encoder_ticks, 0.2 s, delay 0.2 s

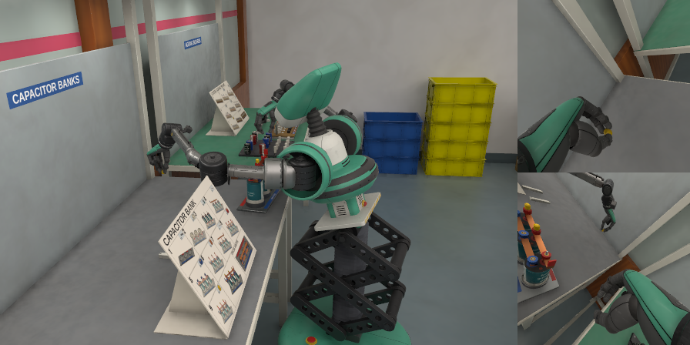R joints 70 82 -17 120 105 -85 -1, 455 -277 213, 1 1 -100, 76 65 1, 21, tips 15 29 124, 24 65 125, 7 64 125, -10 40 66, -22 39 59. L joints 109 25 -76 61 71 -68 22, 751 117 120, 0 -1 -100, -97 24 0, 5, tips 15 -35 124, 24 -56 126, 6 -55 125, -10 -43 56, -22 -42 51. Torso joints 114. Base. Camera -407 1566 784, 41 -84 -36, -90 -43 -3
2841,2978,1856,3415,3247,1080,2039,21,15,29,124,24,65,125,7,64,125,-10,40,66,-22,39,59,3290,2335,1178,2741,2854,1275,2302,5,15,-35,124,24,-56,126,6,-55,125,-10,-43,56,-22,-42,51,114,0,0,2048

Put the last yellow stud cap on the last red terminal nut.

2841,2978,1856,3415,3247,1080,2039,21,15,29,124,24,65,125,7,64,125,-10,40,65,-22,39,60,3281,2315,1231,2771,2942,1259,2128,0,17,-46,121,22,-48,123,6,-52,123,-10,-42,56,-21,-41,51,114,0,0,2048
